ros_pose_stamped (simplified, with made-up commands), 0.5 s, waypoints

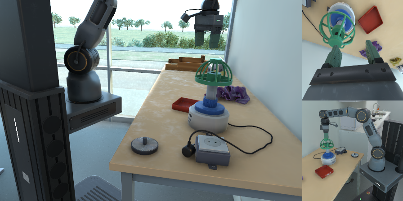R 329 -410 325, 7 1 -100, 38 93 3, 64. Base. Camera -480 -734 382, 77 55 -33, 59 -81 4
pose: {position: {x: 0.3290, y: -0.4102, z: 0.3255}, orientation: {x: 0.192, y: 0.981, z: 0.009, w: 0.031}}
gripper: {position: 0.0640}
base: {forward: 0.0000, left: 0.0000, turn_left: 0.000}

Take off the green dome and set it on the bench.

pose: {position: {x: 0.3143, y: -0.4640, z: 0.3128}, orientation: {x: 0.277, y: 0.961, z: 0.001, w: 0.001}}
